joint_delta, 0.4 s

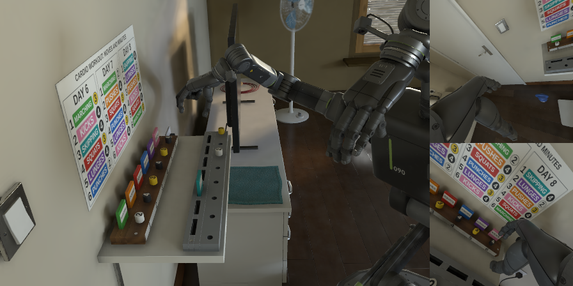R joints 137 89 -88 106 -119 87 -138, 481 -556 1011, 21 -17 -96, 81 -52 27, 60, tips 15 9 125, 24 84 125, 6 84 126, -10 40 66, -22 39 59. L joints 154 27 -88 80 99 -99 53, 509 112 1179, 0 0 -100, -100 0 0, 96, tips 15 12 123, 21 -106 124, 4 -106 125, -13 -107 122, -28 -104 102. Torso joints 129. Base. Camera 1011 503 1501, -44 -77 -46, -85 52 -7

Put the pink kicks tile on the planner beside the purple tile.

done
